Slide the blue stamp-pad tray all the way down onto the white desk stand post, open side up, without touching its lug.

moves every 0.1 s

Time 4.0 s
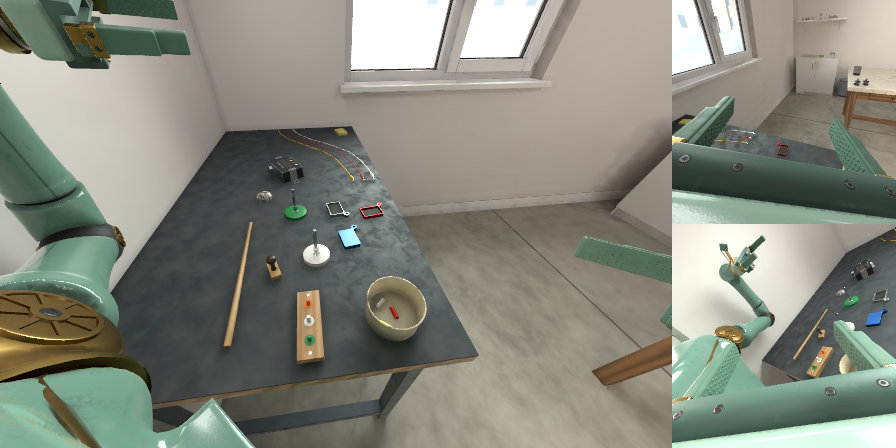C541 R549533276417506555552542574110e605588208 L452498343587507548545528415110e397566314

R500500499500500500461 L500499499500500500485
R498502503500500499500 L501501500
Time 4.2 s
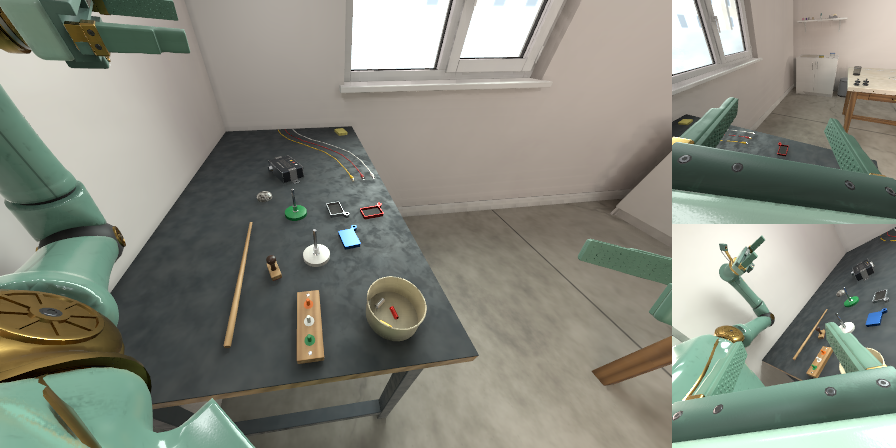C541 R549533276417507555552542574077e605589208 L452498343587507548545528415094e397566314

R496505508499501498500 L503504500499501500500
R491513518497503495500 L508510502497502500500
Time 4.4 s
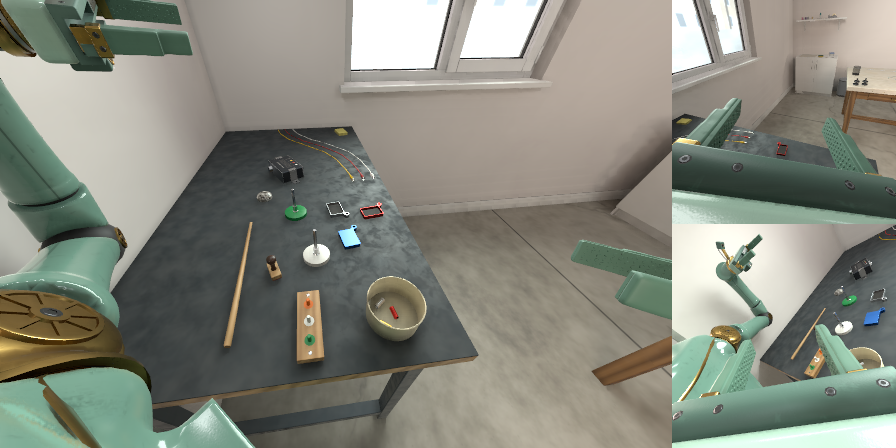C541 R548534279417509555554541573071e605588208 L453499343588507547544527414095e397566314

R486521529495505492500 L513516503495503500500
R482527537494507490500 L517521504494503501500
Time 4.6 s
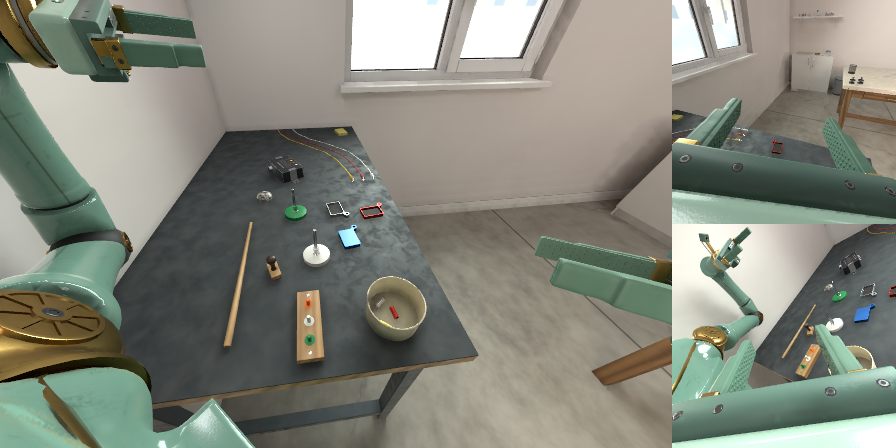C541 R544540286420517558559541570071e605587211 L456503344589509545542523412095e398569314

R480531542494507488500 L518523504493504501500
R480532544493508487500e495489530 L519524504492504501500
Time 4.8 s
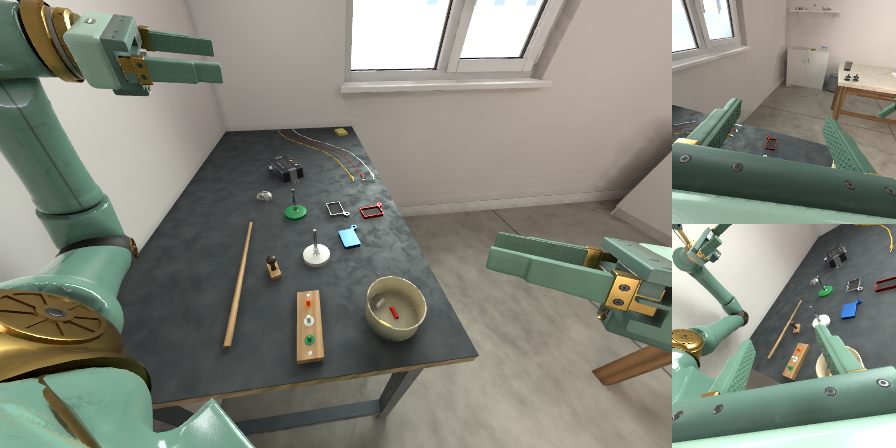C541 R540546295425526560565538565071e605584216 L460508345590512542539519410095e400571314

R480533545493508487500 L520525504492504500500
R480532544493508487500 L519524504493504500500
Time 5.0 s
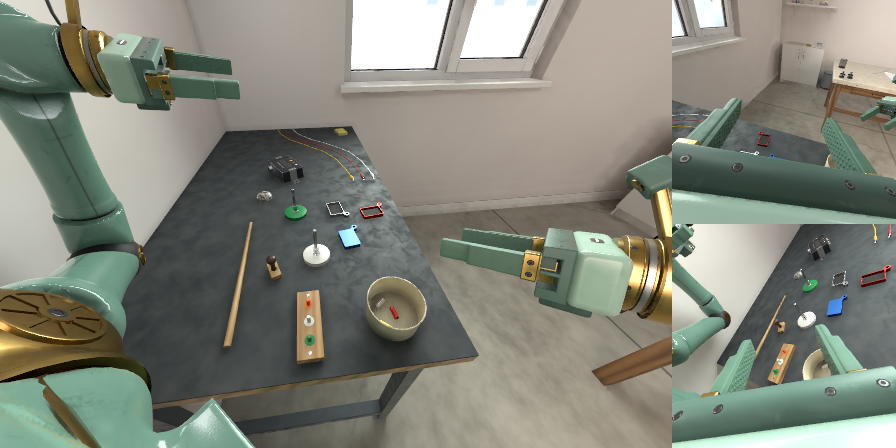C541 R536554304431536562572535560071e603582223 L465513346591515539537514408095e402574313

R480532544493508487500 L519524504493504501500
R480532544493508487500 L519524503492504501500
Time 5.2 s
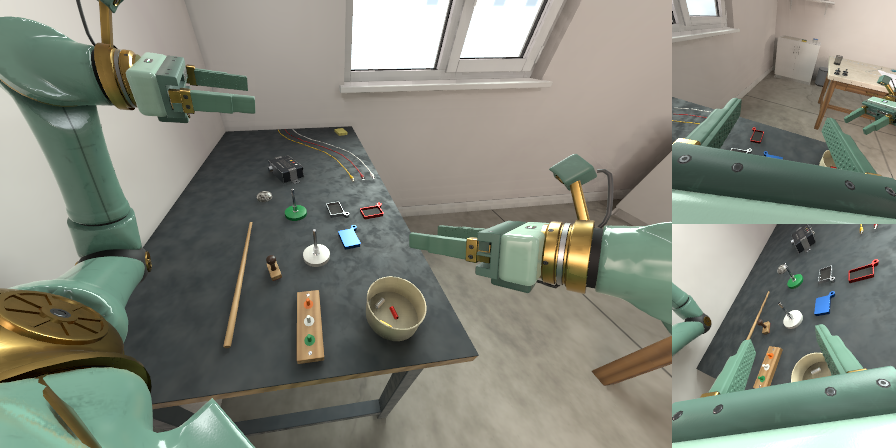C541 R531560313437545564578531554071e601579230 L469518347592517535534509406095e403577313

R480533544493508487500 L519524504492504501500e511513499
R480532544493508487500 L519524504493504500500
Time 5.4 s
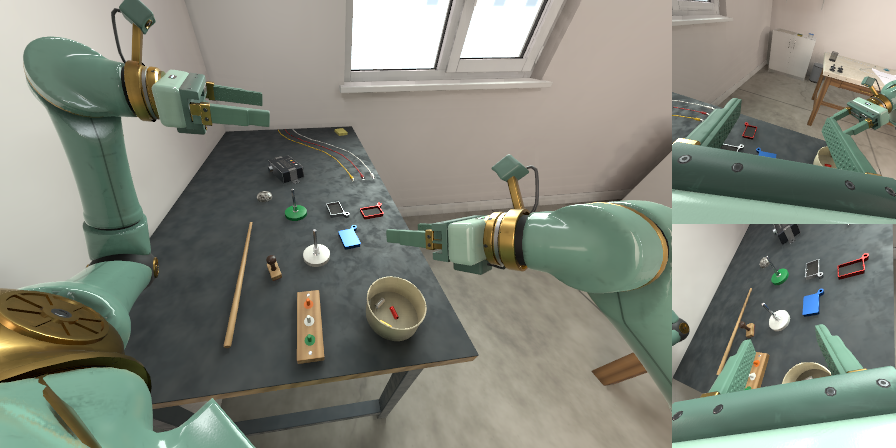C541 R527568322445554564583526549071e597576238 L473523348593520531531504405095e405580312

R480531543493508487500 L519524504493504500500
R479531543493508487500 L519524503492504501500
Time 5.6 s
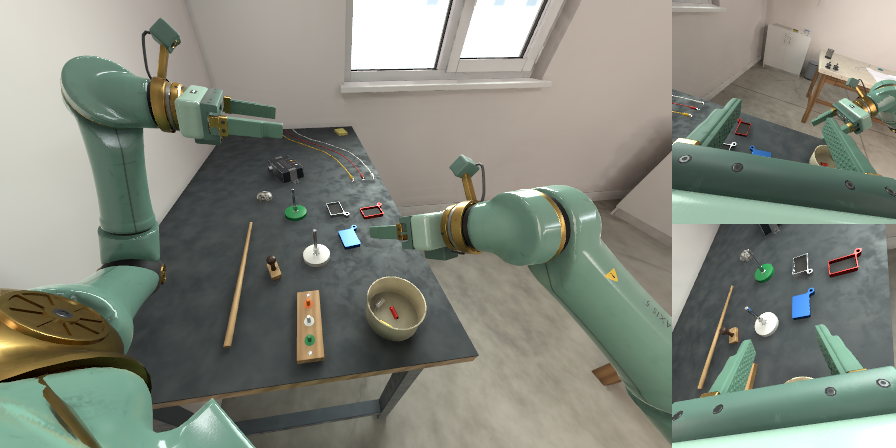C541 R523574332454562563588521543071e591572245 L477529349594521527528499404095e408583312

R479531542494508487500e469476534 L519524503492504501500
R479531542494508487500e468467534 L519524504493504500500
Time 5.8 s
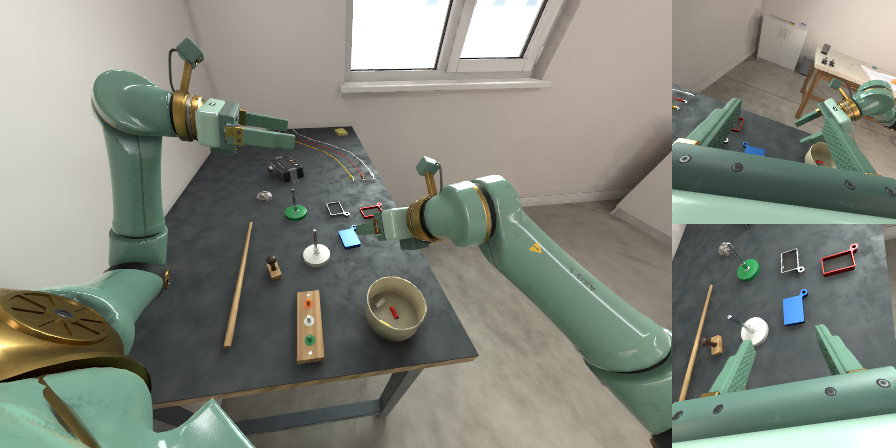C541 R519581340463569562591515538071e585568253 L481534349594523523525493404095e409585311

R480531542494508487500e462461533 L519524504493504500500
R482531539494508488500e456465529 L518523503493504501500
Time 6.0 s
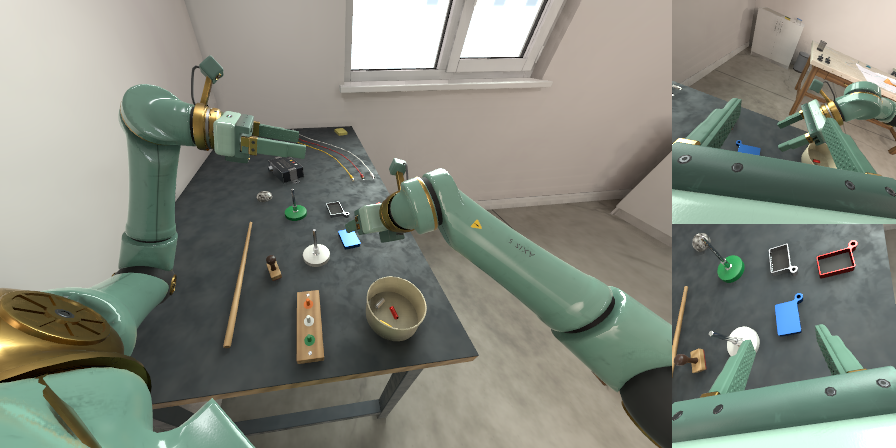C541 R514588349473575561594508532071e577560260 L485539350595525519522488403095e411587310

R485530533495507490500e453474522 L517521503493504501500
R489525524497505493500e461485514 L514517502495503501500
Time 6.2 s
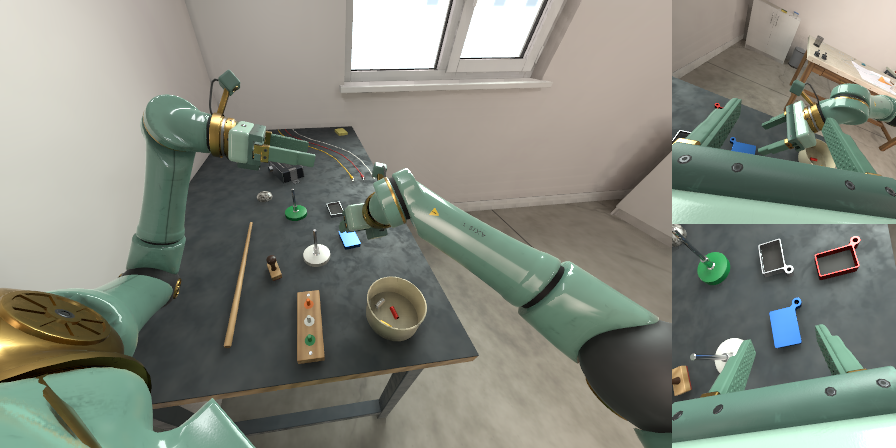C541 R512595356481579559596502528071e567554265 L489543351595526515520484403095e413589310

R494517514499503496500 L509511501497502500500
R498509505499501498500 L504505500498501500500
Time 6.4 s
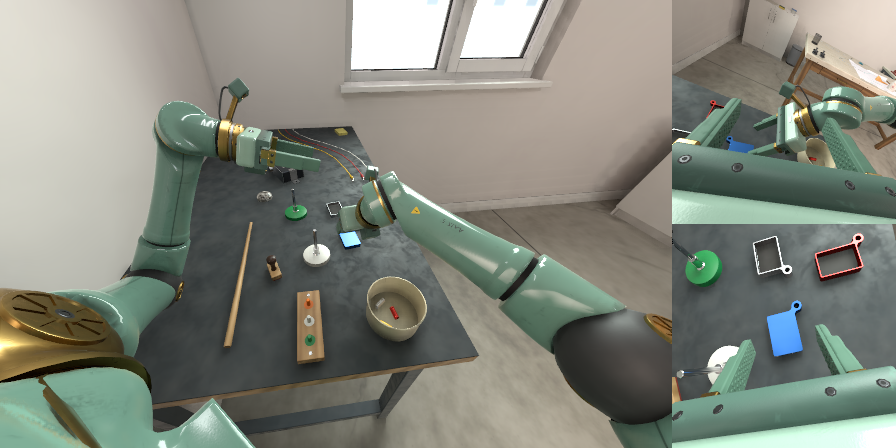C541 R511598358484580558596500527071e561553266 L491545351596526513518482403095e414590310

R499504501
hold
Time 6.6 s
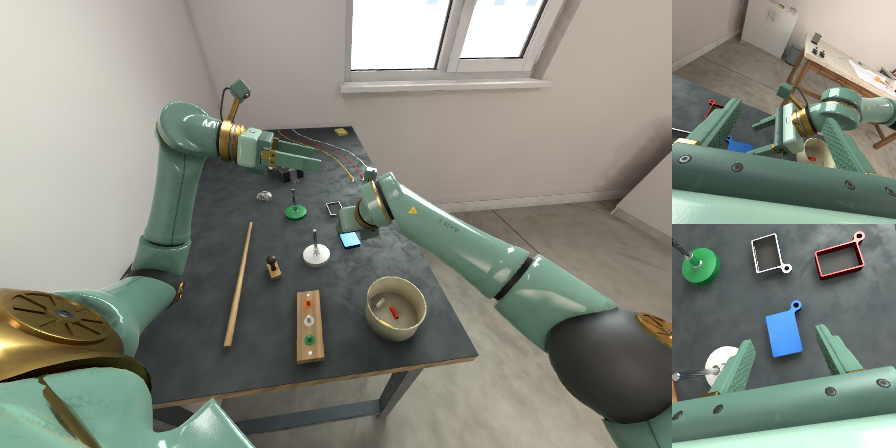C541 R511599358484580558596500527071e560553267 L491545352595527513518481403095e414590310

L500500499
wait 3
L500498499
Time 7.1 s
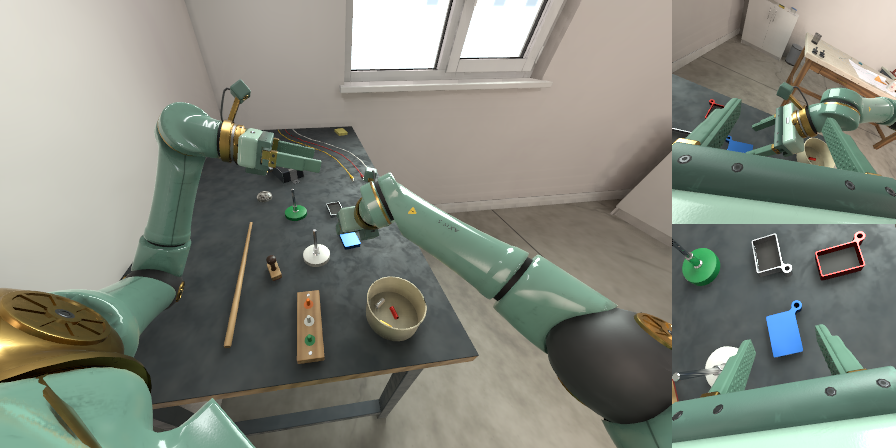C541 R511599358484580558596500527071e560553267 L491545351595527513518481403095e414590310

hold
hold
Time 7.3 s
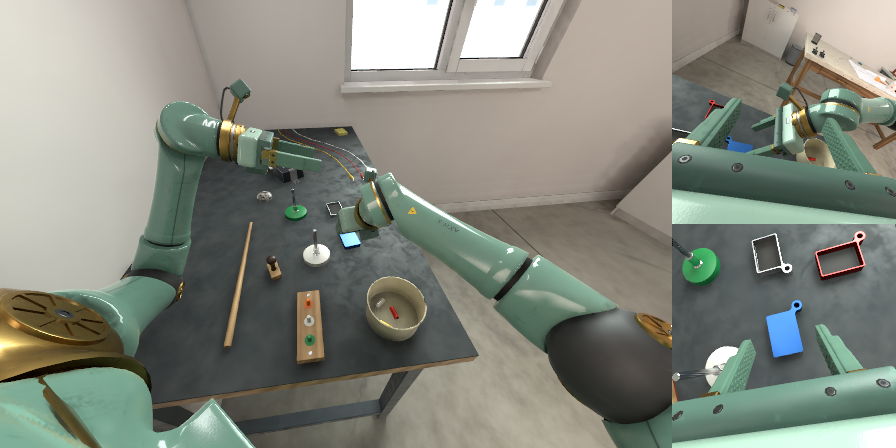C541 R511599358484580558596500527071e560553267 L491545351595527513518481403095e414590310

hold
R499504500
R499510501501499500500
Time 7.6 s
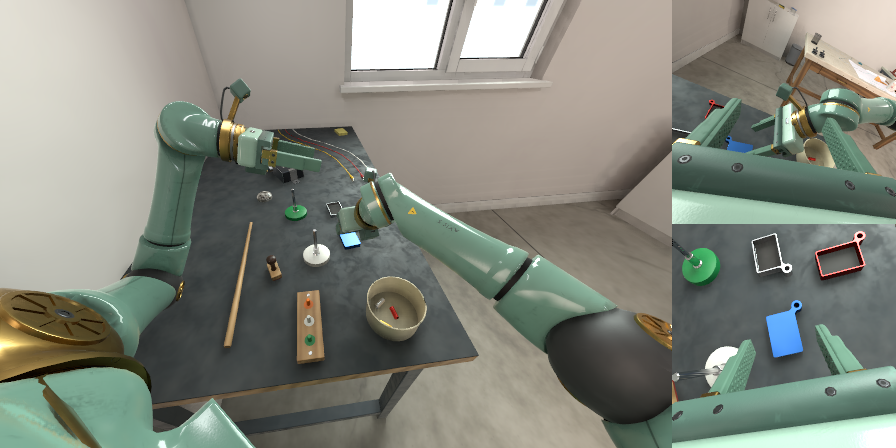C541 R511599358484580558596500527071e560553267 L491545351595527513518481403095e414590310

R498518502
R497522503500498500500
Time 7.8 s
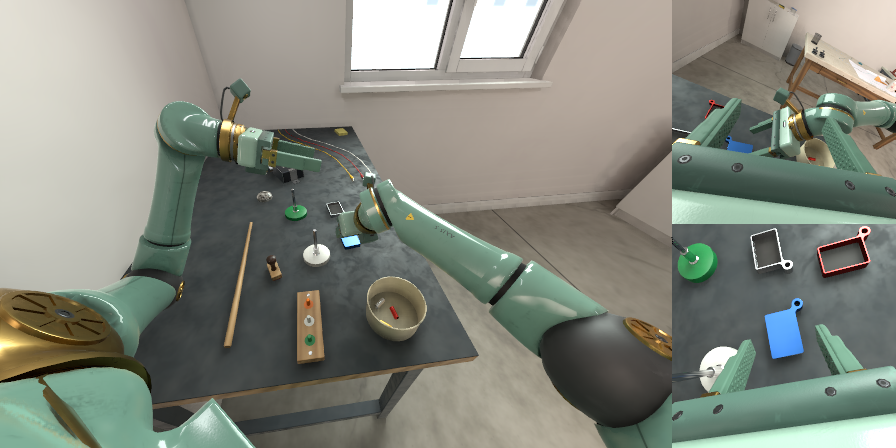C541 R510603359483579558596500528071e559556266 L491545351595527513518481403095e414590310

R497521503
R498517503
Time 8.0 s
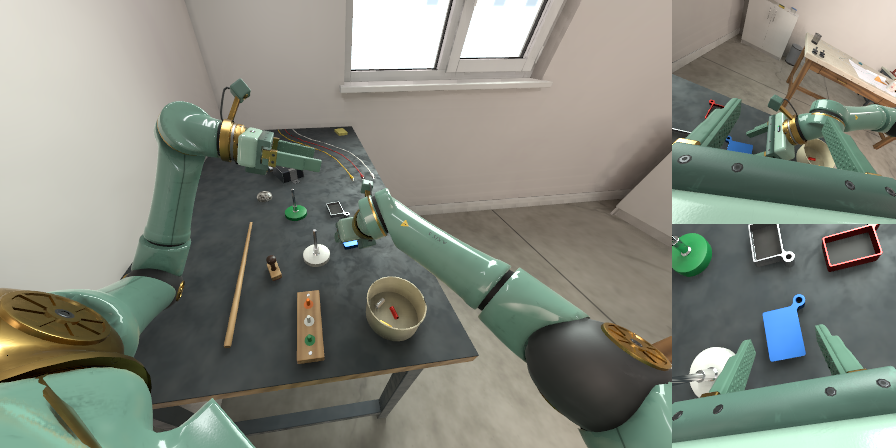C541 R510607360482580558596500529071e556558266 L491545351595527513518481403095e414590310

R499511502
R500506502
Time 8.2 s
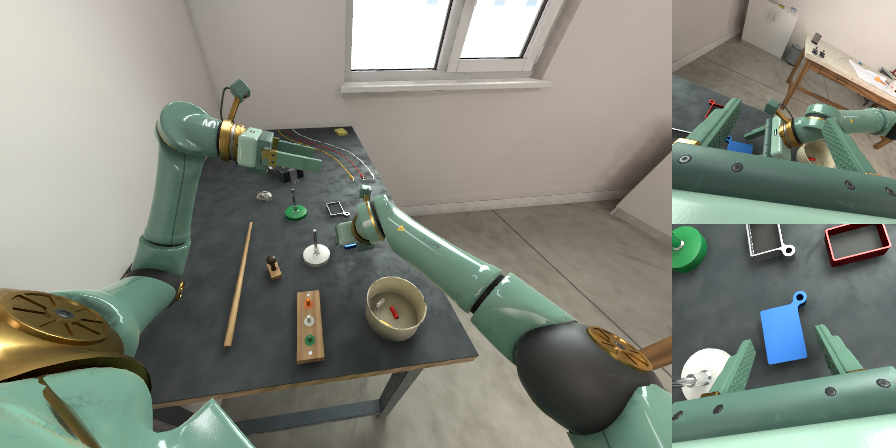C541 R509610360482580558596500529071e555559266 L491545351595527513518481403095e414590310

R500503501
hold
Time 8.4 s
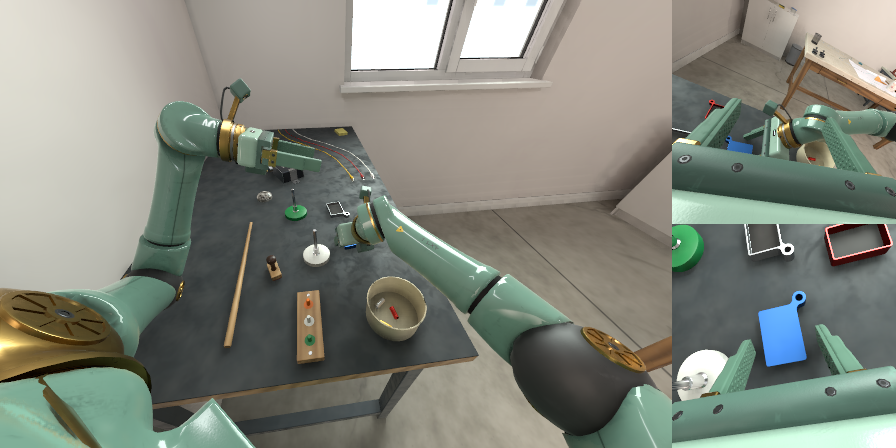C541 R509611361483580558596500529071e554560266 L491545351595527513518481403095e414590310

hold
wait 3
R500498499
